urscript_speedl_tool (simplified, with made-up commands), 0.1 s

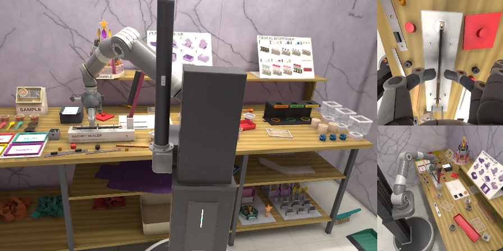R -461 642 1432, 0 100 0, -21 0 98, 16, tips 0 -21 158, 30 123 159, 0 18 160, -30 125 157. Base. Camera 739, 3 40 92, 100 -7 0

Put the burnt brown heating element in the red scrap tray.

speedl(in_tool([-0.001, -0.001, 0.046, 0.00, 0.00, 0.00]), a=5)
rq_move(227)
set_thumb([0.000, 0.000, 0.000])
set_index([0.000, 0.000, 0.000])
set_middle([0.000, 0.000, 0.000])
set_ring([0.000, 0.000, 0.000])
set_base([0.000, 0.000, 0.00])
